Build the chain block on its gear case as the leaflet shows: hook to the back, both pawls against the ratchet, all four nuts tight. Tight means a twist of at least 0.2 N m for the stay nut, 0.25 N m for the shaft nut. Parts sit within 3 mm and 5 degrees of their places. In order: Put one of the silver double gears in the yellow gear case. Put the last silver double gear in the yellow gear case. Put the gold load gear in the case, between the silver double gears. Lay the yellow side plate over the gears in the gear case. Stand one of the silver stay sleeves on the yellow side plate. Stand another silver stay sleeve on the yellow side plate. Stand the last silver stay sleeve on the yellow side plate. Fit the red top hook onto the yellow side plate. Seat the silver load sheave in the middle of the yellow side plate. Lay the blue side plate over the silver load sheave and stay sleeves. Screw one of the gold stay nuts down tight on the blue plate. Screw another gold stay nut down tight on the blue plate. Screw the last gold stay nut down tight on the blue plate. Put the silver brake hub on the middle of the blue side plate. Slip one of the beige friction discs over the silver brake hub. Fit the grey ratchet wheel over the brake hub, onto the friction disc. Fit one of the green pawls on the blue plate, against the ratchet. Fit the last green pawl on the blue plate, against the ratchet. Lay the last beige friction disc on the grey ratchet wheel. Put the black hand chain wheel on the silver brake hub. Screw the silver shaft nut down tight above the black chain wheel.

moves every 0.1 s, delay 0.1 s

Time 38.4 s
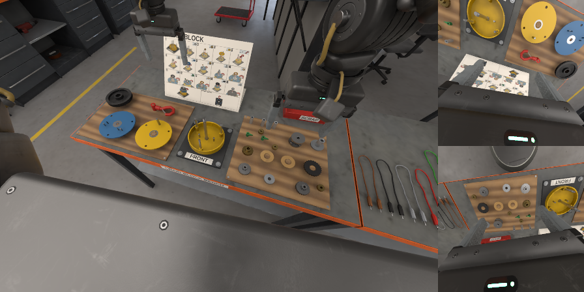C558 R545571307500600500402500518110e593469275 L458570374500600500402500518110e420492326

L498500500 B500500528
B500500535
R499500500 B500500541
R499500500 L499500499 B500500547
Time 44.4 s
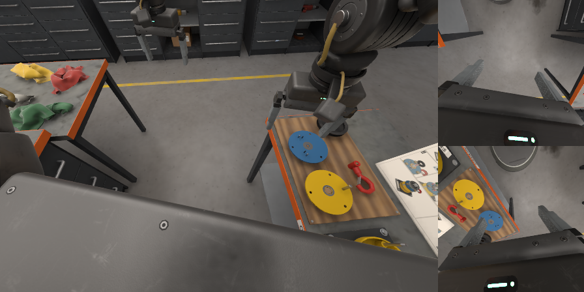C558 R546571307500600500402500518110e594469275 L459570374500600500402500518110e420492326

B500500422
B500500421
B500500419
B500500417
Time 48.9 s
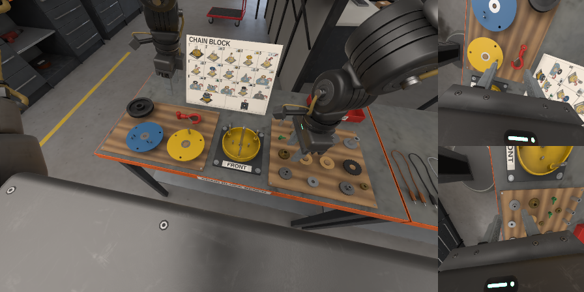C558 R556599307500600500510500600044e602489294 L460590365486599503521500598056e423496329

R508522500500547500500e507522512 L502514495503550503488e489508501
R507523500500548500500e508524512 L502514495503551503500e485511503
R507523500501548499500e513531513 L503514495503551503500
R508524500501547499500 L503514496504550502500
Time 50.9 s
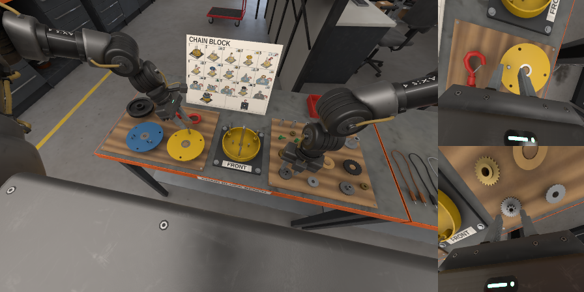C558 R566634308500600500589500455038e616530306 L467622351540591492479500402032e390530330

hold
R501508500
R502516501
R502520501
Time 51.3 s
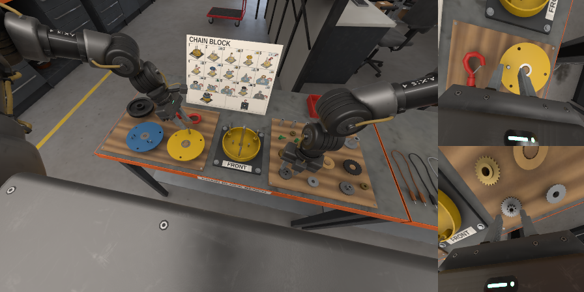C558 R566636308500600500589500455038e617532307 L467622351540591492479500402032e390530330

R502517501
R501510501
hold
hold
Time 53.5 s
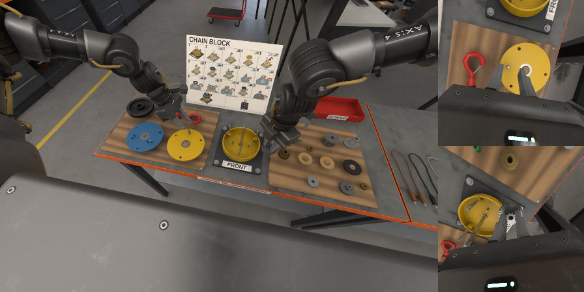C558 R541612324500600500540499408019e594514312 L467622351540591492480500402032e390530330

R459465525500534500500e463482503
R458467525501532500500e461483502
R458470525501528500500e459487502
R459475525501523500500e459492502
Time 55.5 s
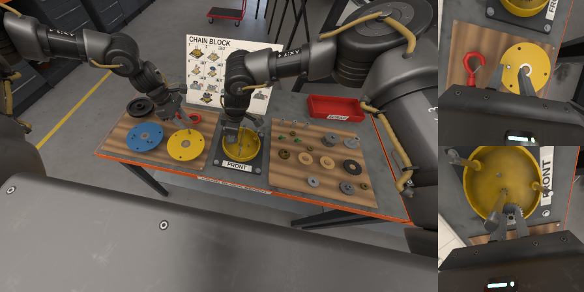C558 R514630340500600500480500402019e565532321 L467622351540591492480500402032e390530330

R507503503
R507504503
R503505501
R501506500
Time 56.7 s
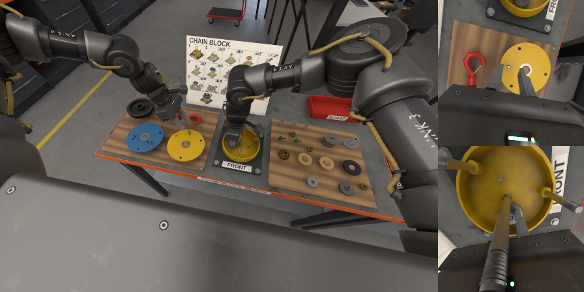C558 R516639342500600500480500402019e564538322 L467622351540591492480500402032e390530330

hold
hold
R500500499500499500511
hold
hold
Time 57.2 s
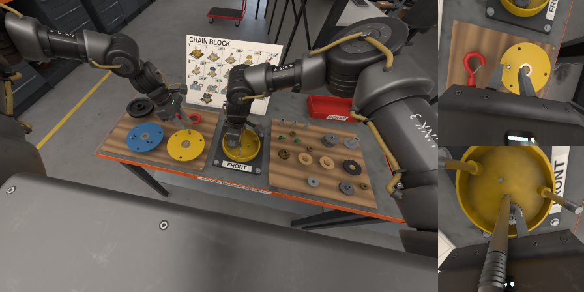C558 R516639342500600500480500402019e565538321 L467622351540591492480500402032e390530330

R500500500
hold
hold
R500494500
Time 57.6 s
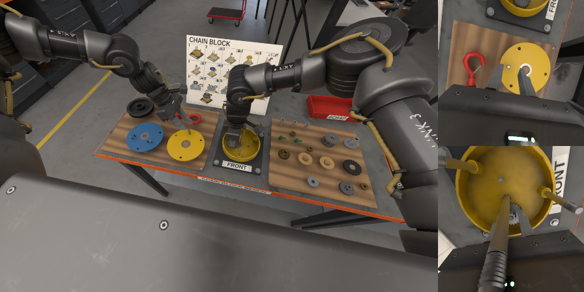C558 R516639342500600500480500402030e565538321 L467622351540591492480500402032e390530330

R500484500
R500470500
R500456500
R501447500e504462493
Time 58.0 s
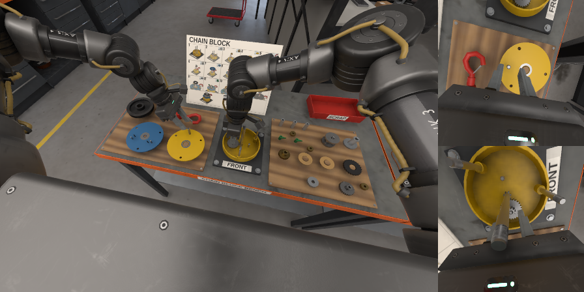C558 R516631342500600500480500402030e566534321 L467622351540591492480500402032e390530330

R501443500e503457490
R504445498500498500500
R510450494500494500500
R523461489499490499500
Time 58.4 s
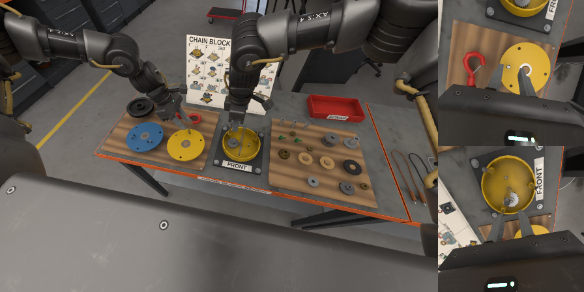C558 R517609341500600501482501402030e568518318 L467622351540591492479500402032e390530330

R537473483499486500500
R548486479499482500500
R553496476500478500500
R554504475500476500504e550493483
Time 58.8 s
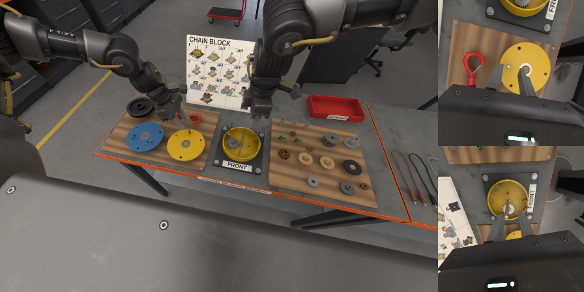C558 R531600335500600500503500400030e582508313 L467622351540591492480500402032e390530330

R553509475499474500500
R552512476499472500506
R552514476500470499500
R552516475500469499500
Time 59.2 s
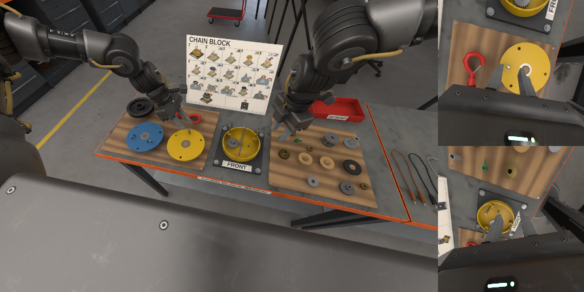C558 R555604324500600500544500410036e607508304 L467622351540591492480500402032e390530330

R551518475499469500500e544509476
R550519476499469500500
R550520477500469500500
R550521477500470499503
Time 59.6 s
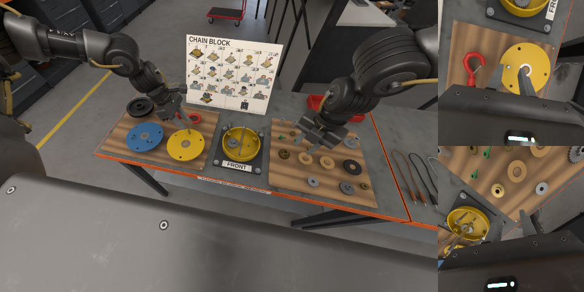C558 R575611315500600500577500437036e625513294 L467622351540591492480500402032e390530330

R550522477500470499500
R549522477500471500500
R549523477500473500500e541529459
R549523477500475500500e538530456
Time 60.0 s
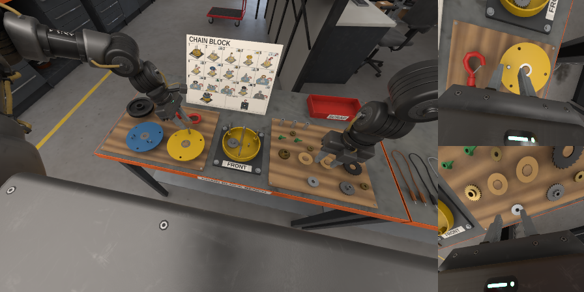C558 R593619307500600500594500467039e638520283 L467622351540591492480500402032e390530330

R549524477500477499500
R547524478500481499500
R544523479500484500500
R537519483500488500500e519524459
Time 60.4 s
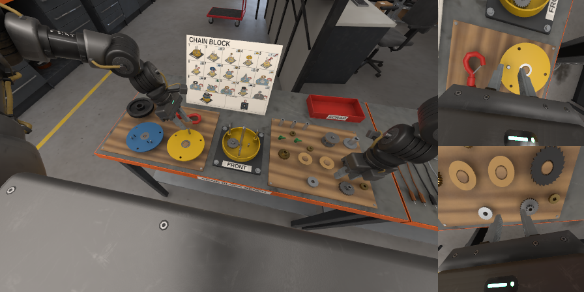C558 R612629298500600500600500496039e652531266 L467622351540591492480500402032e390530330

R527514487500493499500
R516508493500497499500
R506503497
hold
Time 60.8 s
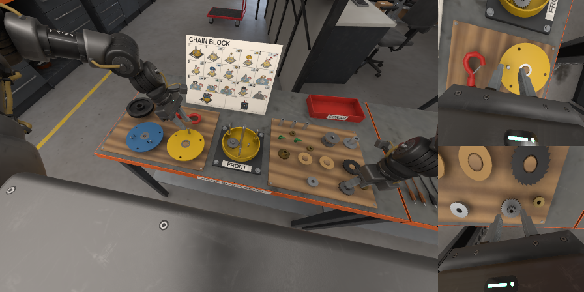C558 R622634294500600500600500505039e657538253 L467622351540591492480500402032e390530330

hold
R500500500
R501501500
R501508500
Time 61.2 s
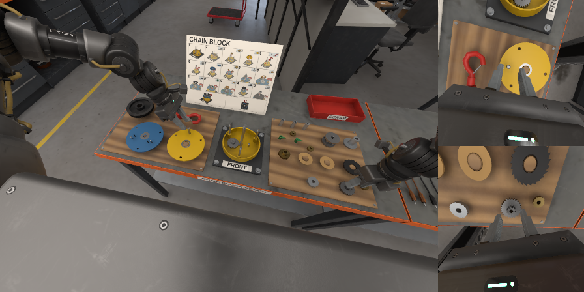C558 R622634294500600500600500505039e657538253 L467622351540591492480500402032e390530330

R500516500501499500500
R500519500
R500516500e501513500
R500509500e500511500
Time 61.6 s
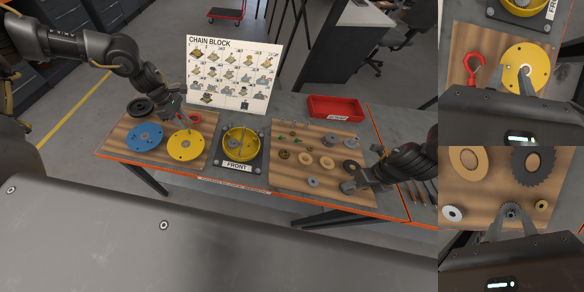C558 R622640294500600500600500506039e657541254 L467622351540591492480500402032e390530330

R500504500
hold
R500499500500500501470
hold
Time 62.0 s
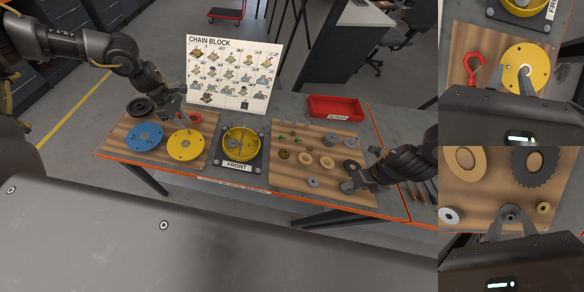C558 R622641294500600500600500506039e658543254 L467621351540591492480500402032e390529330

R500500500500500500500
hold
hold
hold
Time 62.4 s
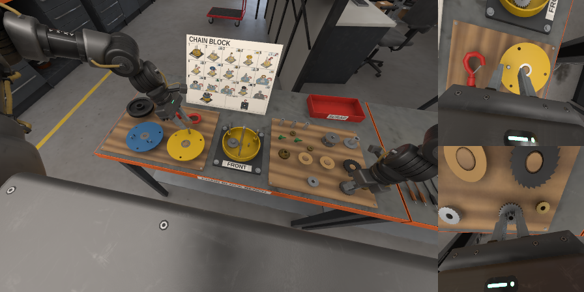C558 R622641294500600500600500506019e658543254 L467621351540591492480500402032e390529330

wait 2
R497490501500498500500
R491479504500496500500
R478470511500492500500
R465468517500487500500
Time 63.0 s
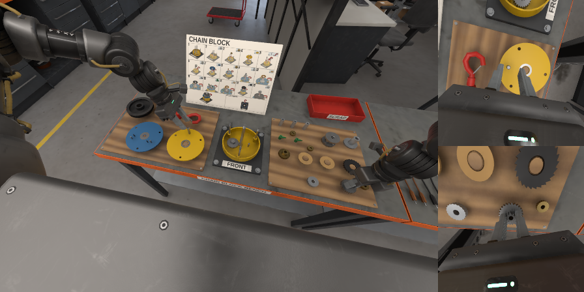C558 R618635296500600501599500512019e656540256 L467621351540591492480500402032e389529330

R455472523500483500500
R449478526500479500500
R446485526499476500500e467483558
R446489526499474500500e462485557
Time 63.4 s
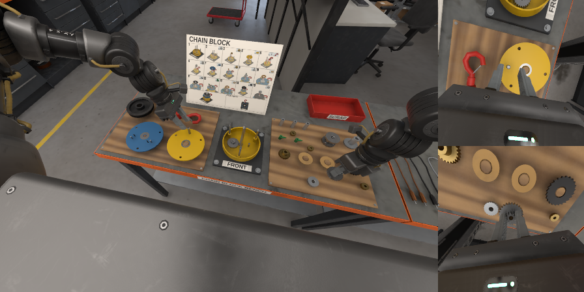C558 R602626304500600501594500534019e650535270 L467621351540591492480500402032e390529330

R446492527500473500500e458488554
R445495527500473501500e457492549
R444497527500472501500e454494546
R444498527500472500500
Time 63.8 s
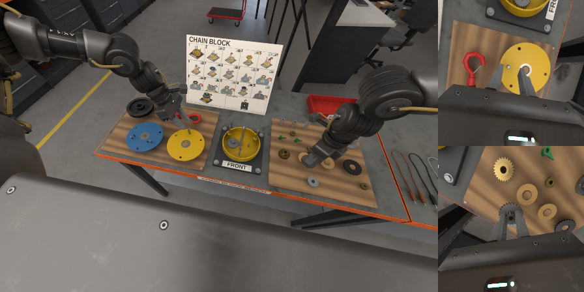C558 R580624314500600500575500566019e634530292 L467622351540591492480500402032e390530330

R445499527501472500500
R445501527501474500500
R445503526500476501500
R446505526500478501500
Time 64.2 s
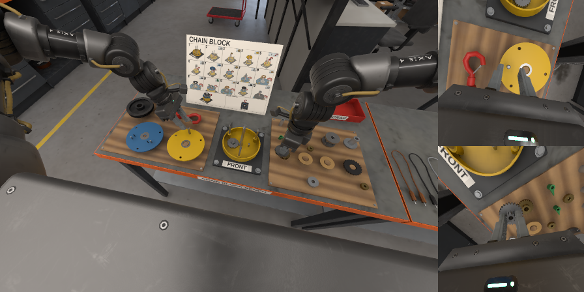C558 R555624326500600499542500591019e608530311 L467622351540591492480500402032e390530330

R449507525501482501500e447503522
R454509523501486500500
R465510517501491500500
R478511510500495500500
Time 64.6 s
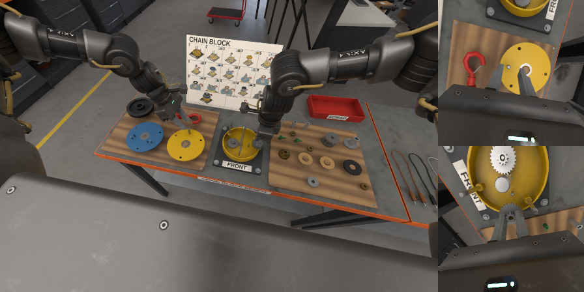C558 R538627334500600500523500597019e593531317 L467622351540591492480500402032e390530330

R491507505
hold
hold
hold
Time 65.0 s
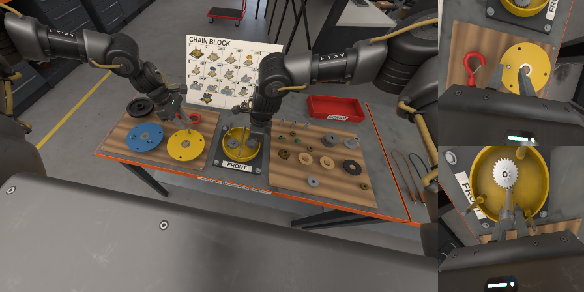C558 R534630336500600500520500598019e586534319 L467622351540591492480500402032e390530330

hold
R497501503
R495503506501499500500
R496505506
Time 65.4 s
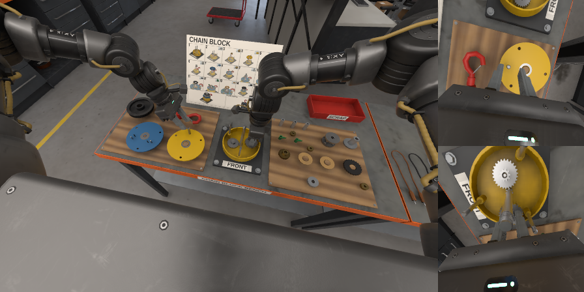C558 R533630337500600500520500598019e585534319 L467622351540591492480500402032e390530330

R498505503
R499506500
R500506500
R500509500
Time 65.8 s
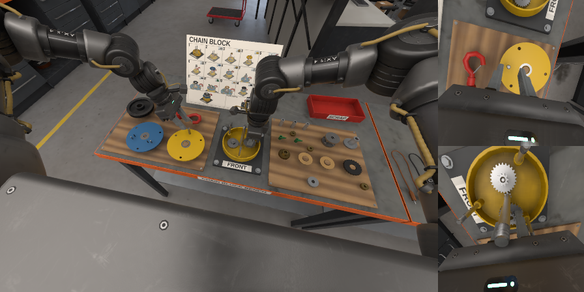C558 R532633338500600500520500598019e584536320 L467622351540591492480500402032e390530330

R500512500
R500514500
R500513500
R500508500
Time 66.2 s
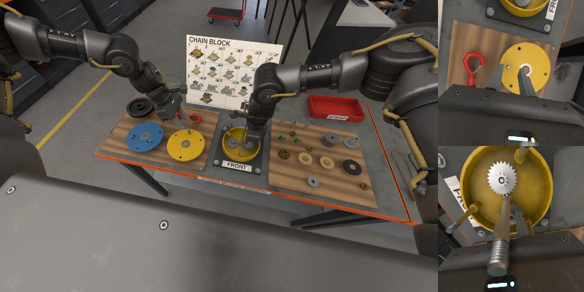C558 R532638338500600500520500598019e583540320 L467622351540591492480500402032e390530330

hold
hold
R500500499500500500511
hold
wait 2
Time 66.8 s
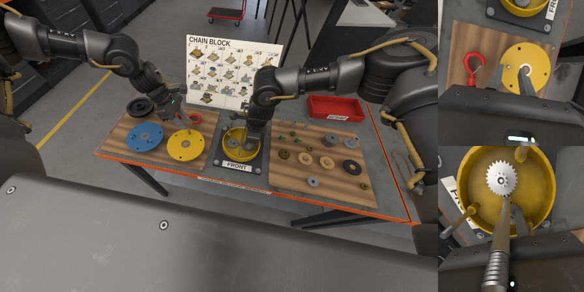C558 R532639338500600500520500598019e583541320 L467622351540591492480500402032e390530330

hold
hold
R500498500
R500490500
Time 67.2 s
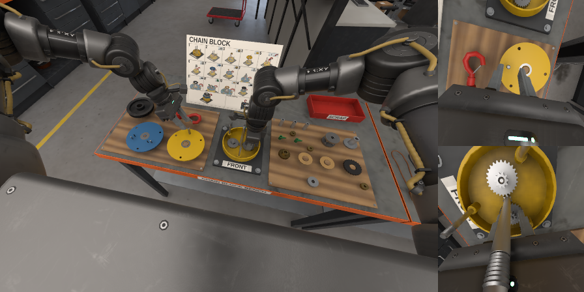C558 R532639338500600500520500598030e583541320 L467622351540591492480500402032e390530330

R500479500
R500465500
R501454500500501500500
R503449499500504503500
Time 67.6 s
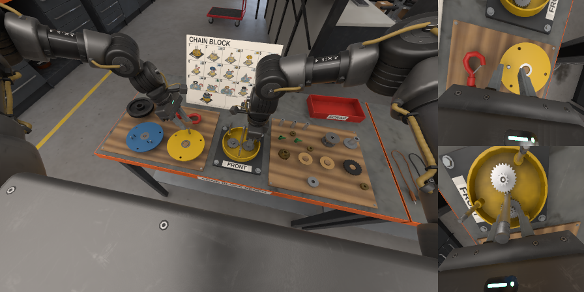C558 R532629338500600501520499598030e584536320 L467622351540591492480500402032e390530330

R508450497501507505504
R516461495502509507500
R525474494502510508510
R532493492502512509500
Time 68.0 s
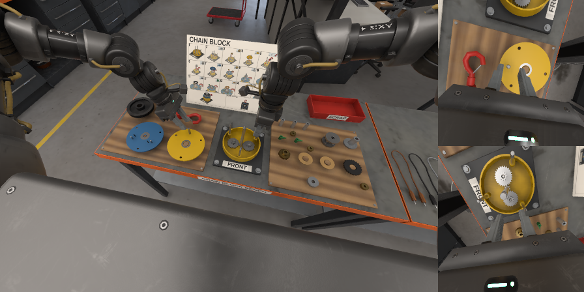C558 R538611337491600504531499595040e599523313 L467622351540591492480500402032e390530330

R536506491504514510500
R537517491505514511500e558521472
R537523491505515511500
R536528492506515511500
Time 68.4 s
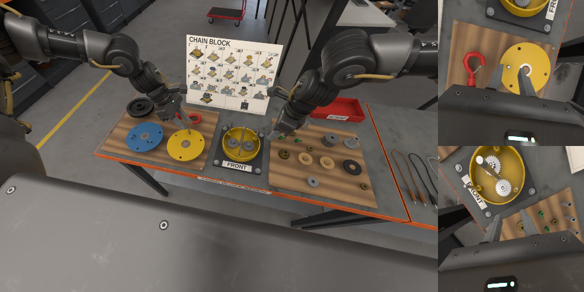C558 R550614334480597511547499589040e616528306 L467622351540591492480500402032e390530330

R535531492506514510503
R534532492506513508500
R531531493505510506500
R524525494504507504500
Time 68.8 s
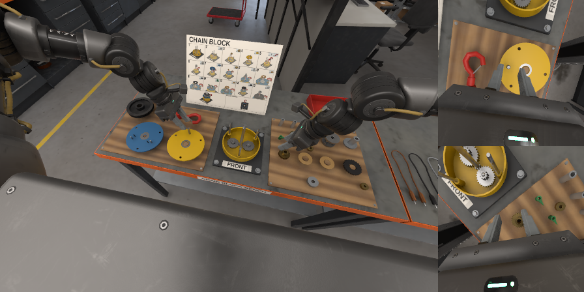C558 R564626331471593523563500578043e635541292 L467622351540591492480500402032e390530330

R516518496502504503500
R508509498
hold
hold
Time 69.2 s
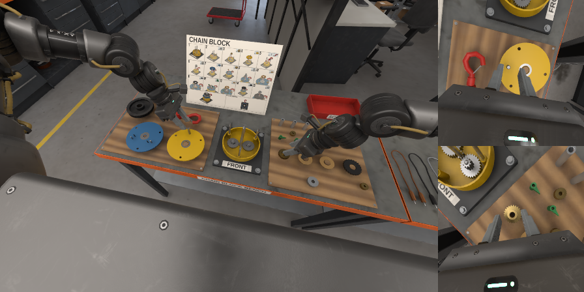C558 R570633330469591527566500575043e643549284 L467622351540591492480500402032e390530330

hold
hold
R500508500
R500517500
R500521500500501499500
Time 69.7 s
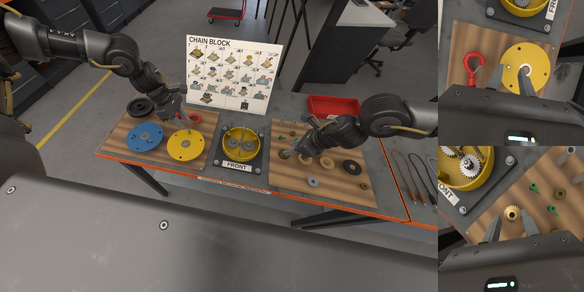C558 R570635330469591527566500575043e643551284 L467622351540591492480500402032e390530330

R500518500
R500510500
R500504500
R500500500
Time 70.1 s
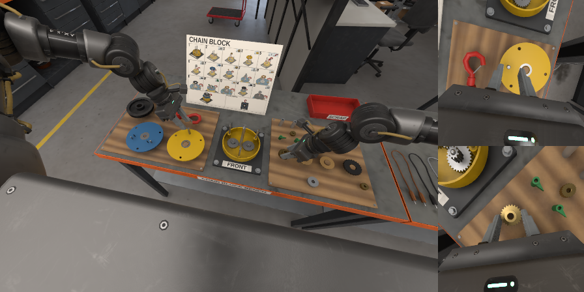C558 R570641330470591527567500574043e642554284 L467622351540591492480500402032e390530330

R500500500501500500469
hold
R500500500500500500500
hold
